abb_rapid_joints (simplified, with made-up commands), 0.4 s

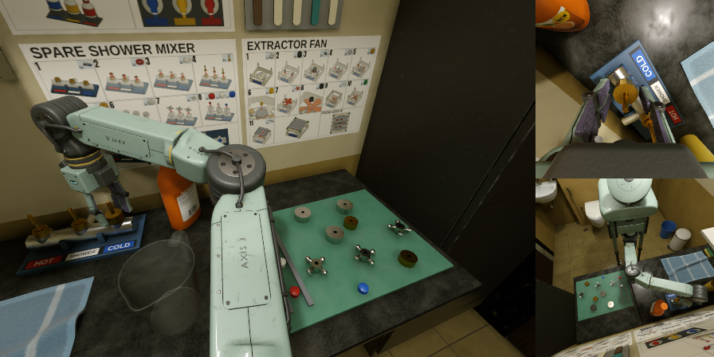R joints 13 106 -84 75 -76 100 6, 756 257 88, 0 0 -100, -84 54 0, 47. Torso joints 601. Base. Head -13 34. Camera 242 -21 488, 80 -19 -57, -23 -97 0
MoveAbsJ [13.2,106.2,-83.8,75.0,-75.9,99.9,6.5], v10, fine, tool0;
g_MoveTo 47.4;
Set_torso [600.7];
Set_base [0.0,0.0,0.0];
Set_head [-13.5,34.4];

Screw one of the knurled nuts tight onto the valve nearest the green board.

MoveAbsJ [12.9,104.2,-81.3,74.8,-78.2,101.9,-38.9], v30, fine, tool0;
Set_base [0.1,0.0,0.0];
Set_head [-13.4,34.4];
